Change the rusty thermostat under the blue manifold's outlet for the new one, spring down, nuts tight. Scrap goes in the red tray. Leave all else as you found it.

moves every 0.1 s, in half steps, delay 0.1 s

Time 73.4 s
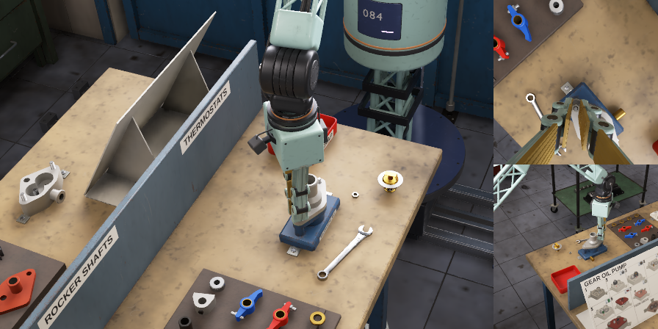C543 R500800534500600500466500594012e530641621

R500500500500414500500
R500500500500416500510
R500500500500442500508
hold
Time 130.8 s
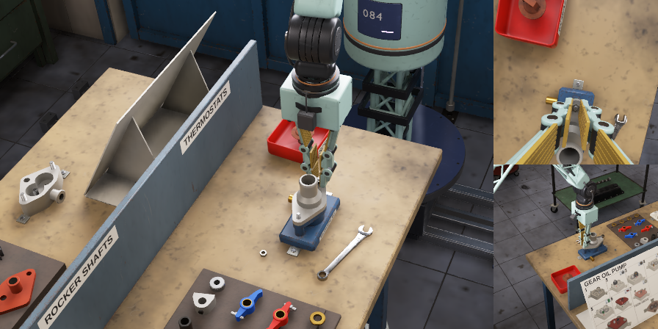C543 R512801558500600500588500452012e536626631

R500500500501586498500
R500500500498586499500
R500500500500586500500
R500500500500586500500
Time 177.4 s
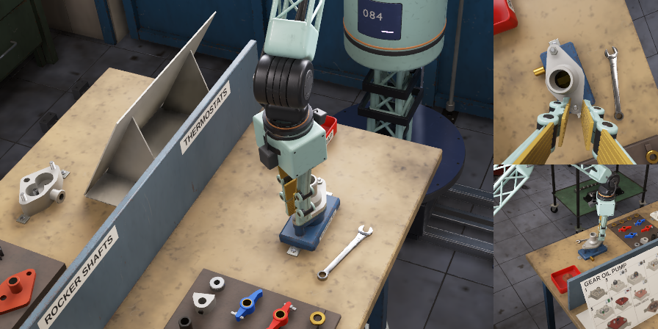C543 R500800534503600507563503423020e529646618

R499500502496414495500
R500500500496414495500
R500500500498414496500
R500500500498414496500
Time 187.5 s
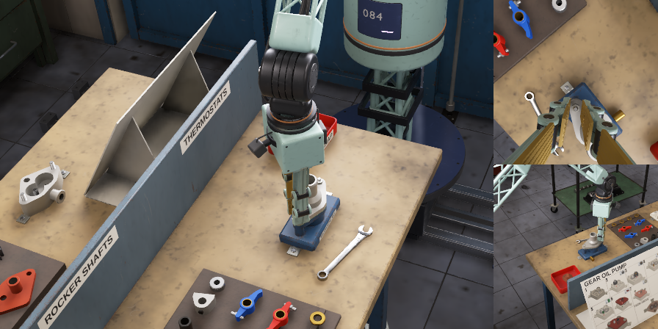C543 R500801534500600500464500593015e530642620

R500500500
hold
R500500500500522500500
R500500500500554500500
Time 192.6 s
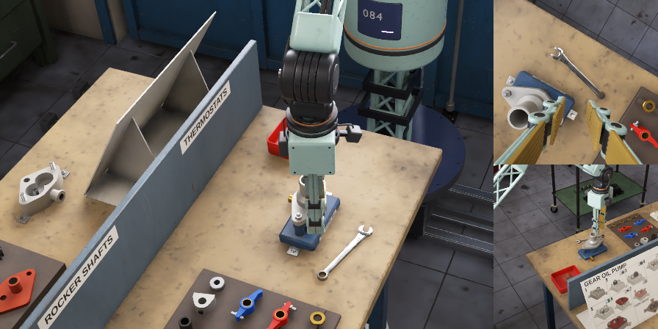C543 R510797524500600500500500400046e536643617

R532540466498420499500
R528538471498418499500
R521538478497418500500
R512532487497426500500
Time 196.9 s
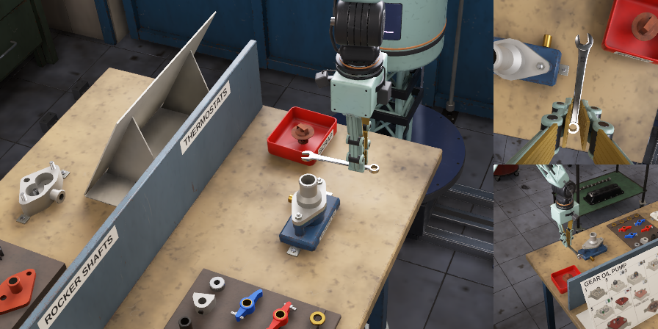C543 R534801570500600498531502595012e549618635

R506486578504418501500
R497492566504420501500
R483500544506420499500
R476506520506420499500
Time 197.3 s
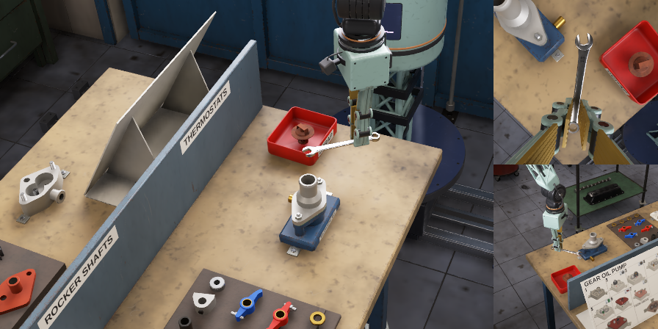C543 R536798585499600498479502598012e549610643

R473512500504420501500
R474512491502422501500
R481506492499444502500
R492502494499474502500
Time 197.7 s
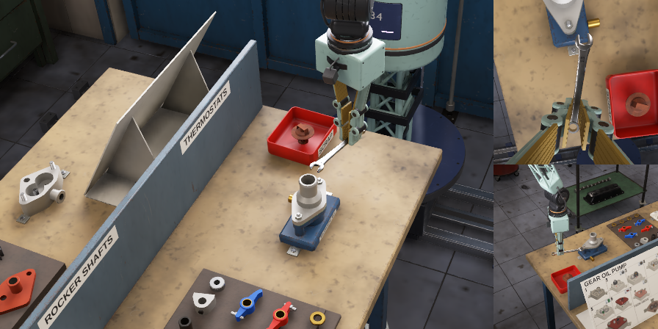C543 R531800588500600501424500565012e545612642

hold
R500500500499500502500
hold
hold
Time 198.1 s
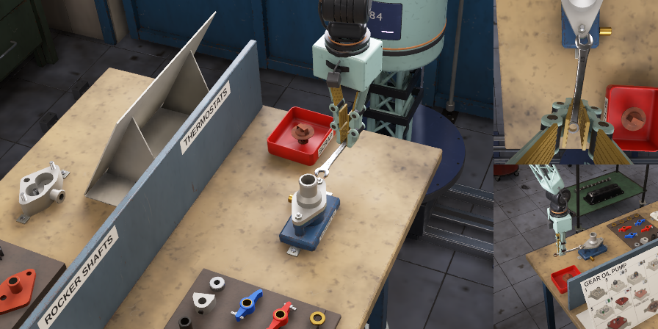C543 R529800588500600500417500556012e545612642

R500500497
R499502492
R498502489
R497502488
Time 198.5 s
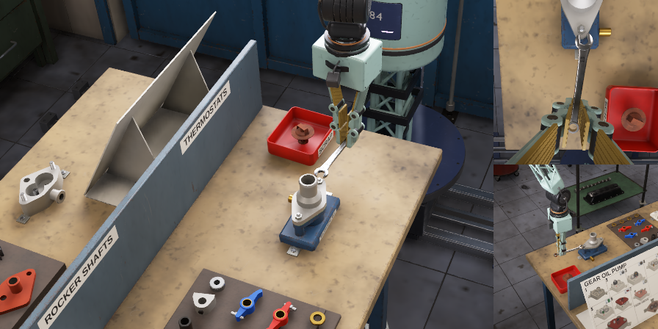C543 R529801587500600500417500556012e545613642

R497500488
R493502485
R495502487
R495502487
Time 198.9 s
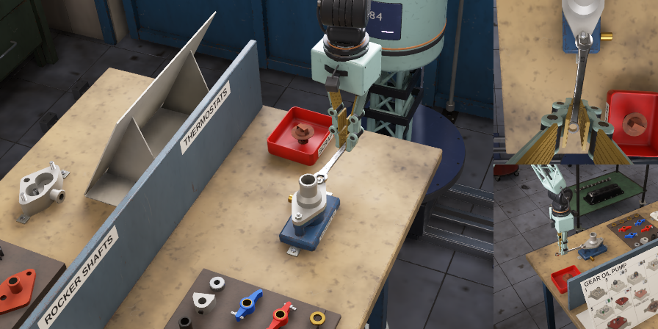C543 R529801584500600500417500556012e544614641

R497500490
hold
hold
R502500497497504500500
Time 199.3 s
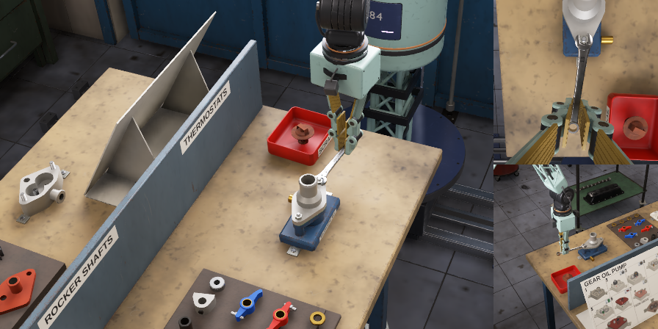C543 R528801583500600500417500556012e544615640

R510498493499512502500
R526498477500534500500
R540498462500556500500
R543500450498566499500
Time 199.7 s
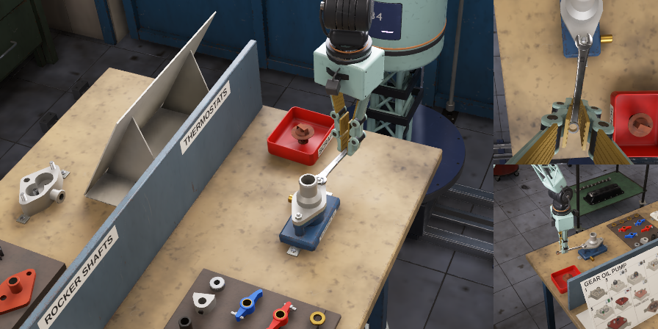C543 R531801581500600500424500565012e546615639

R541502443497568498500
R534502438495568497500
R527502435494568498500
R516502433494568498500
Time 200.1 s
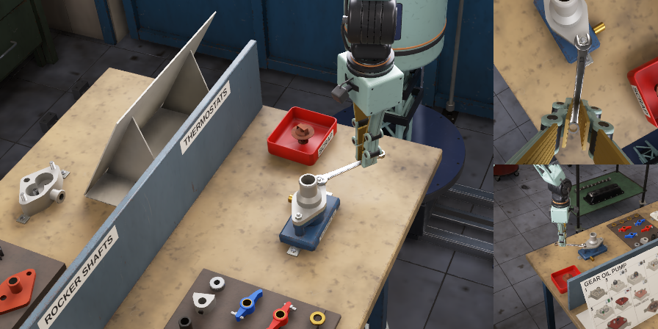C543 R539801570499600503463497593012e552619633

R508502430493568500500
R500500428491568499500
R492500428491570499500
R483500431492570501500
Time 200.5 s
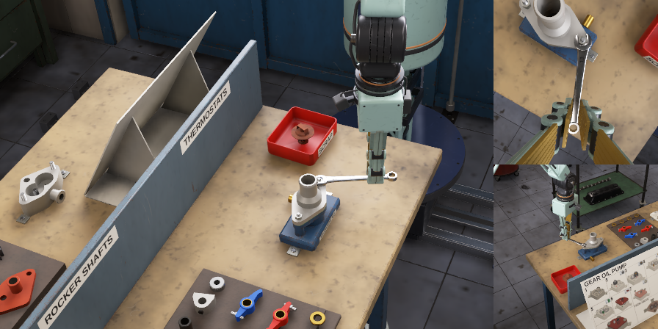C543 R541801556500600503510497599012e554625627

R475500433492570501500
R467500437493570503500
R460500439493570503500
R452500443493570503500
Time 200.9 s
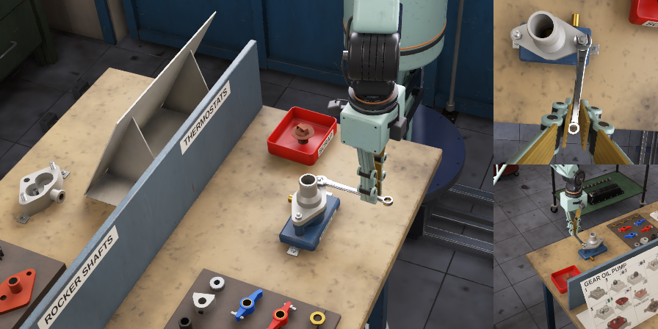C543 R537801543501600503555497584012e551632622

R446500449493570503500
R446502459495564504500
R451502469495556504500
R457500477494546505500
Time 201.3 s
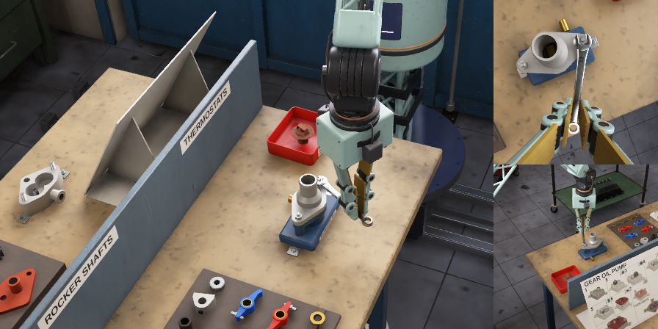C543 R528801534502600503586497551012e546639618

R463500483494536505500
R475500490497522505500
R486500492498512503500
hold
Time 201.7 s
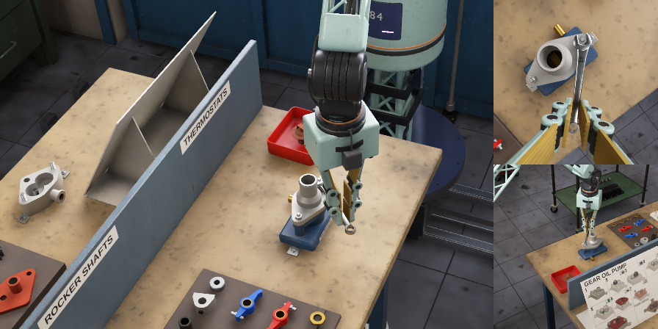C543 R522801531501600501595499530012e542640618

hold
R501500498498496503500
R510500500498488503500
R514500498499488502500
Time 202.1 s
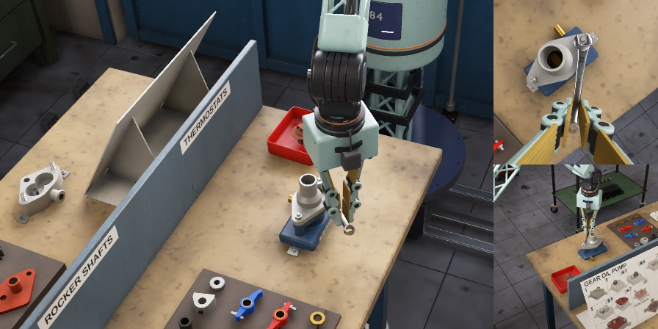C543 R522801531501600501595499531012e543640618

R513498492
R511498488
R509498487
R509498487
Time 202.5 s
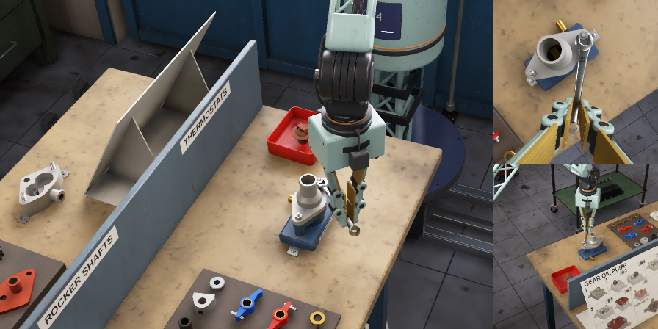C543 R525801529500600500594500535012e544640617

R514496490497496500500
R536498508498472499500
R558498532500446500500
R569498555500428500500
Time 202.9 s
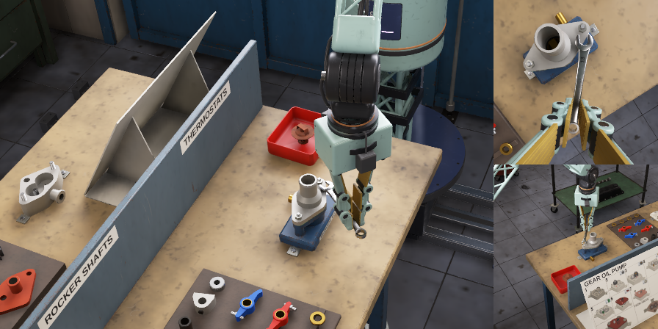C543 R528801528500600500591500542012e547640617

R567498568502422501500
R557498578503418500500
R545500584503418500500
R532500592506418499500
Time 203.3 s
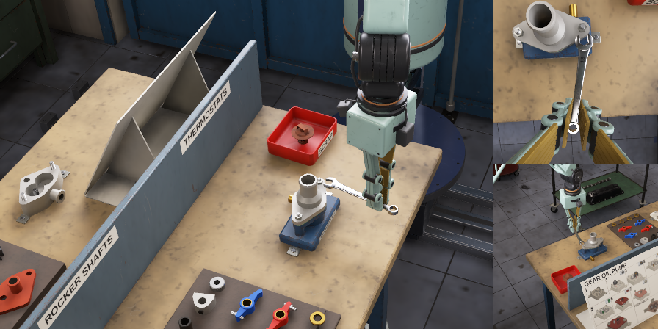C543 R542801541499600498555502583012e555630623

R520498596506418499500
R503498596506420499500
R489500598506420499500
R476498591504422498500
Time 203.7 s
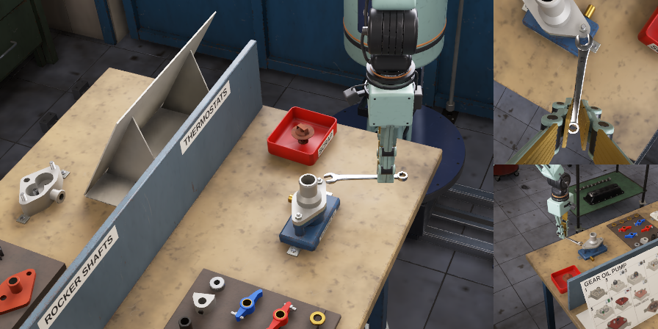C543 R546801561499600498499502600012e557621631

R467500584504424501500
R456498575504430501500
R455500563504436501500
R455500549504446501500
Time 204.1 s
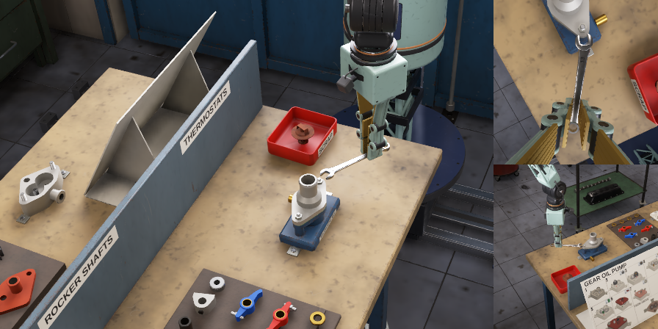C543 R540801578500600498447502585012e552614638

R460500535503456502500
R473500517503472502500
R486500500
R494502488
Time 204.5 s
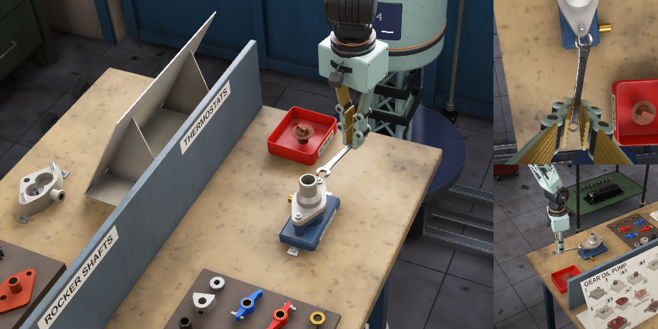C543 R532800586501600499423501564012e546612642

R495504487
R495502487
R495500487
R495500487
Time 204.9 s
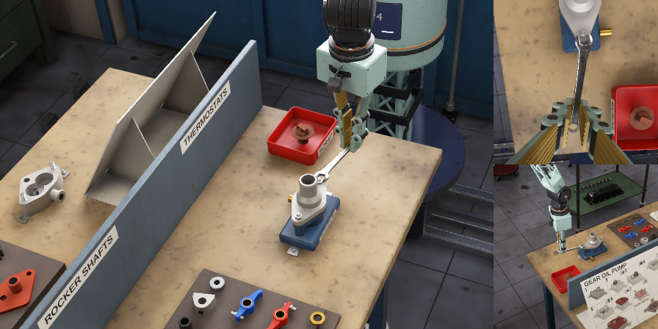C543 R531801584500600501422500563012e546614640

R494502488
R496502492
hold
hold
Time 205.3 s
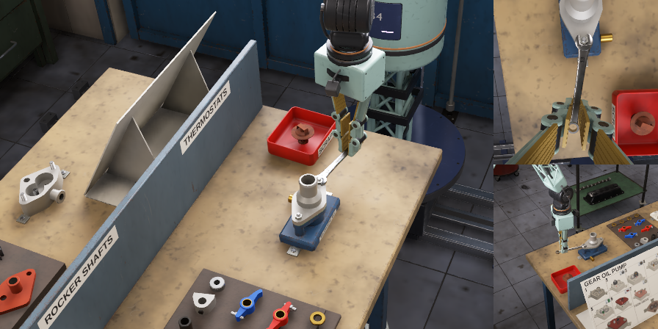C543 R530801581500600500422500563012e545615639

R502498497497504500500
R510498493497512500500
R525498476500534500500
R537500458500554500500
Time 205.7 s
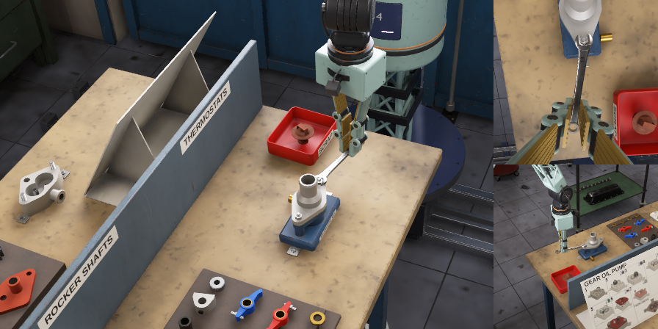C543 R531801581500600499425500566012e546615639

R545500441498570499500
R541500433496574499500
R532500427494574498500
R525500424493572500500
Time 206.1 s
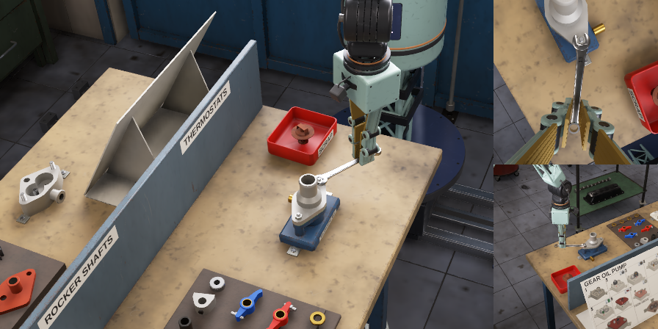C543 R538801572499600503457497590013e551619634

R516500426491566499500
R509500433490556500500
R504500444490548500500
R502500452492538501500
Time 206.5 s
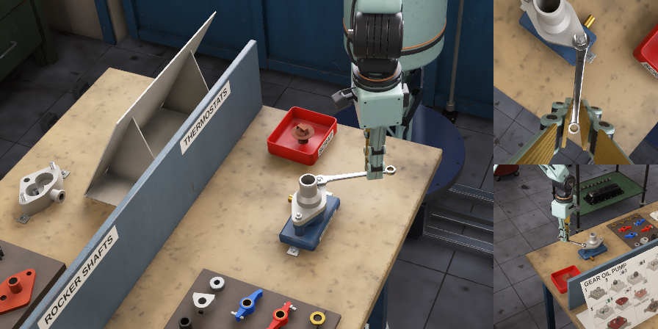C543 R541801561500600503498497600013e553624629

R500500466492524501500
hold
hold
hold
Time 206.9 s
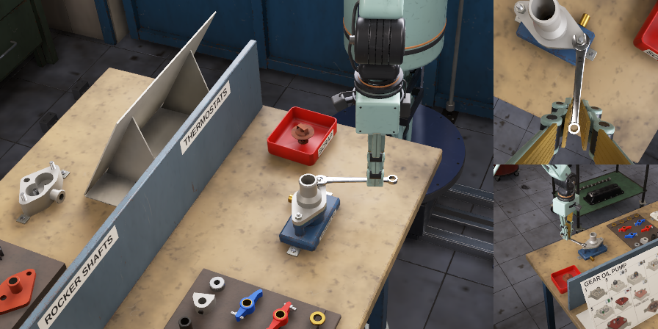C543 R541801557500600503512497599013e554625627

R499498477494514501500
R498498472494518501500
R498498472494516501500
hold
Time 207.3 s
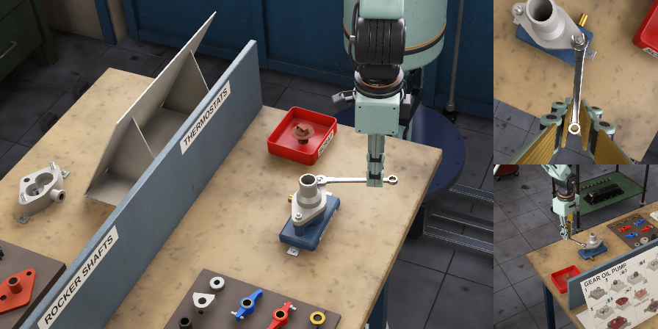C543 R541801556500600503515497599014e554626627

hold
R501498481490500500500
R501498488490492500500
R502498501493484500500
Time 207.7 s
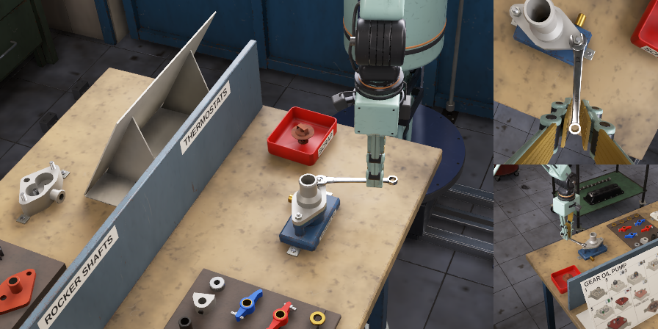C543 R541801556500600504517497598015e554626627

R503498510496480499500
R511498513498488499500
R517498510
R523500506500500500500
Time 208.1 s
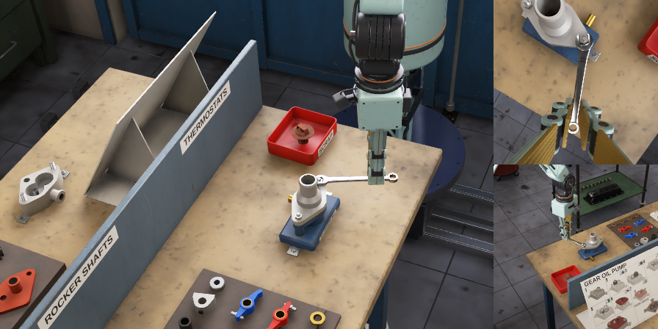C543 R542801558500600499504501600012e554623629

R523498502
R526490484500498500500
R526484460
R523478433503498500500
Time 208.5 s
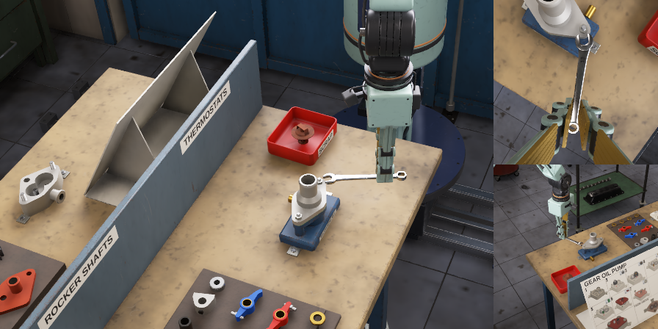C543 R547800558500600499503501600012e557622629

R516478416500496500500
R499484418
R482492436497496500500
R463504456496496499500
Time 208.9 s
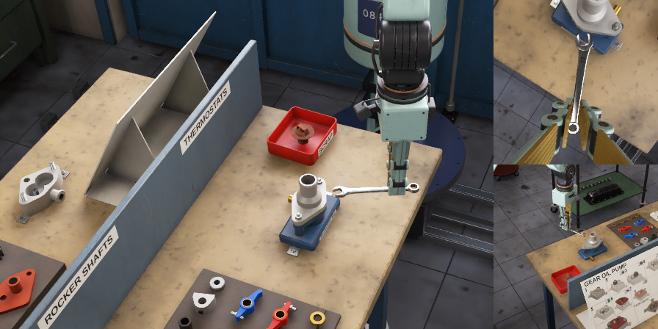C543 R550796544500600501502499600012e560628624

R450512474496496499500
R444516492
R447518502497496500500
R458516507
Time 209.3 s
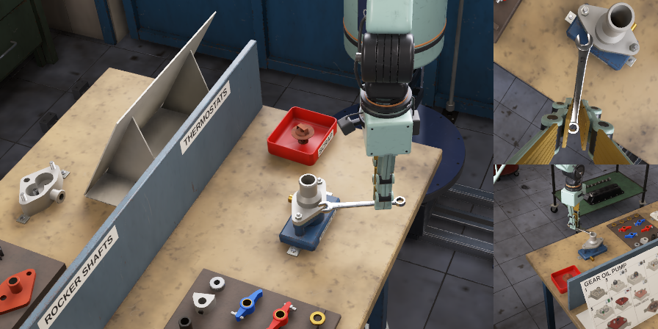C543 R541798536500600500499500600012e554633621

R470512508500496503500
hold
hold
R500498500
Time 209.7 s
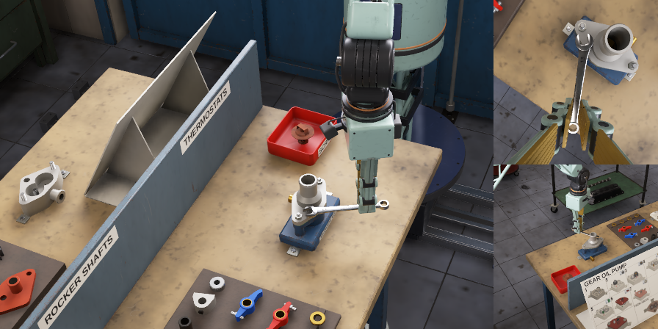C543 R535801537500600500496500600012e550634621

hold
R498500499
R494500498
R488502496
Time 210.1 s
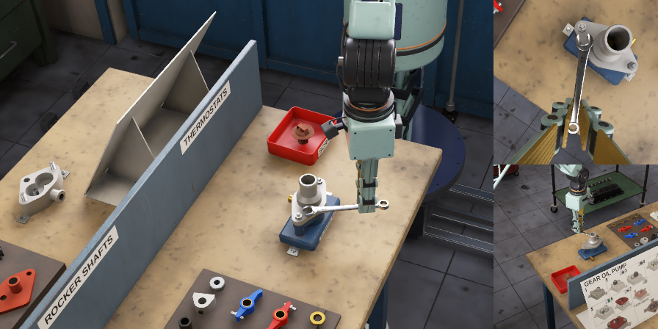C543 R535800537500600500496500600012e550634621

R485502497
R485502497
R487502498
R488502496
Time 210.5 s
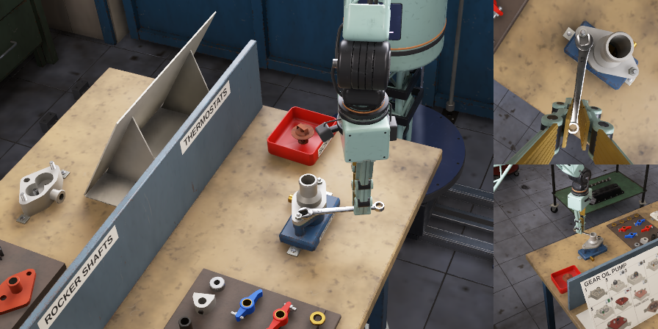C543 R532801537500600500496500600012e549635620

R488502496
R488500496
R492500497
R496500499
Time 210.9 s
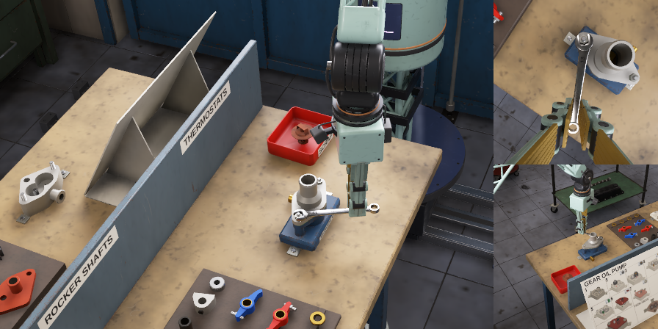C543 R529801536500600500496500600012e547636620

hold
hold
R497500476500524500500
R496500450500550500500
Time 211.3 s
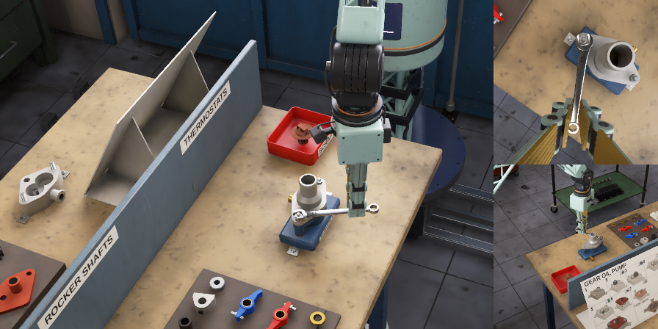C543 R529801536500600500497500600012e547636620

R489502436499564502500
R482502436495566504500
R472502436492568501500
R465502438493570503500
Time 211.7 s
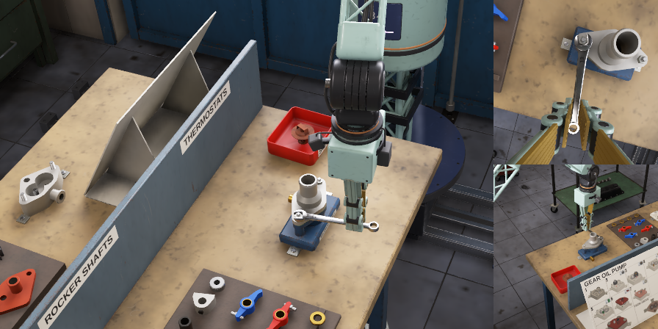C543 R528801525500600503535497593012e547645614

R456502444493568503500
R450500449493570503500
R444500455492570504500
R439502461494570505500
